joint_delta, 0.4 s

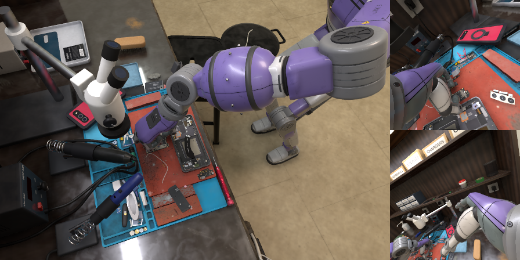R joints 83 52 -10 120 -105 68 -106, 547 -156 328, 21 85 -47, 98 -17 13, 96, tips 15 -12 123, 21 106 124, 4 106 125, -13 107 122. L joints -40 142 52 81 82 -43 52, 654 226 12, -14 0 -99, -99 -3 14, 13, tips 17 -27 106, 17 -67 108, 6 -43 74, -10 -40 66. Torso joints 280. Camera 692 598 676, -18 -48 -86, -95 32 1

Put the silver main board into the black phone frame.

L498500499500498502502501t500500500i500500500m500500500r500500500
